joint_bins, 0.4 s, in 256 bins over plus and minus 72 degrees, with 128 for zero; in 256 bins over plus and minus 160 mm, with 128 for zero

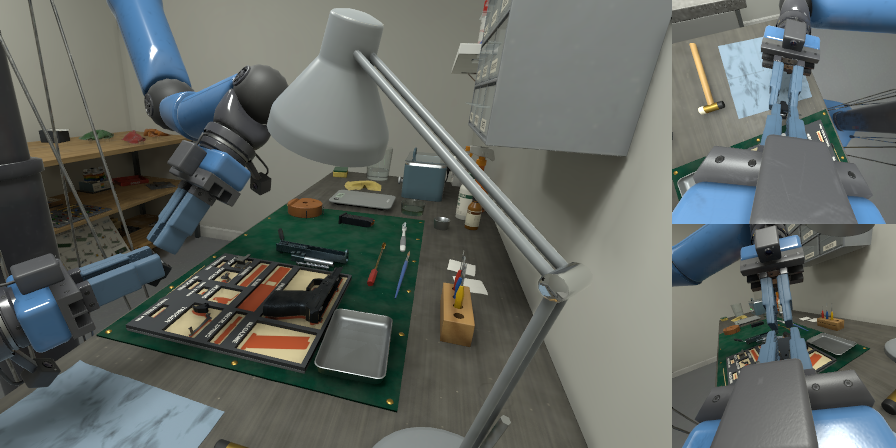R joints 36 -1 75 96 -98 -106, 450 -214 167, 49 86 14, 87 -50 0, 19. L joints -32 30 72 41 -98 -80, 462 -189 193, -32 -56 -76, -87 50 0, 11. Torso joints 845. Base. Camera 765 -539 374, -23 91 -34, 96 26 5

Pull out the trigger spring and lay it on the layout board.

128 128 128 128 128 128 1 130 128 122 128 131 123 31 128 128 128 128
